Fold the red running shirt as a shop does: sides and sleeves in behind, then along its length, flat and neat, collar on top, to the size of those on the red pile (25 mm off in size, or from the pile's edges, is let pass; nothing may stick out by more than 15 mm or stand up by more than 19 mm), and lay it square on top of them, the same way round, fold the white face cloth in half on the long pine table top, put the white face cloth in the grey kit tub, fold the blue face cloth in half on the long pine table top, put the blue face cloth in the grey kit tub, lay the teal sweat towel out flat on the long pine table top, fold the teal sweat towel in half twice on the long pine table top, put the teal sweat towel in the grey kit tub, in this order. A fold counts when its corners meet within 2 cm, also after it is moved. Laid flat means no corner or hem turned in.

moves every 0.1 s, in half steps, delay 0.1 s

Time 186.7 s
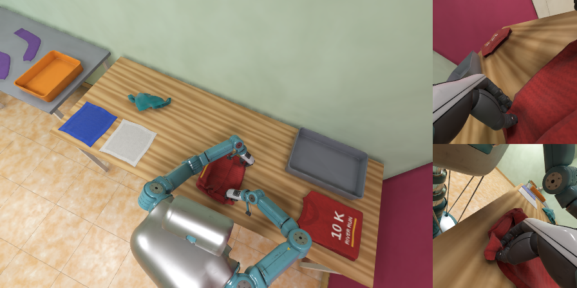C564 R548819318499600501409499542007t515538626i521564626m503555626e607741256 L573819371500600500409500541012t515478625i522450625m504451626e491772349

Rt504529486i499482494m501486494 Lt503467489i498516492m501511494
Rt504529486i499484494m501486493 Li498515492
Lt503469489m501510495
Lt503469489i498517491
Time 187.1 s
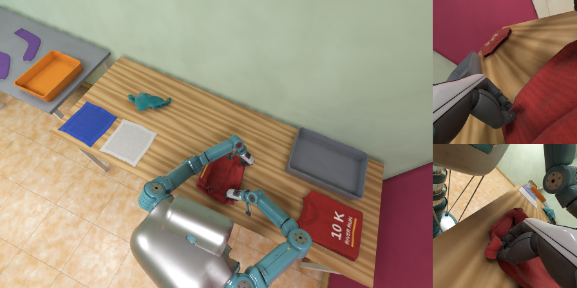C564 R549820318499600501409499542001t515540625i521560624m503555627e607741256 L573819371500600500409500541003t515472624i520455624m504453625e491772349

R502508499 L497510502
Lt503469488
R503508501 L497510502t503469488
R501508502 Lt503468488
L497510502
hold
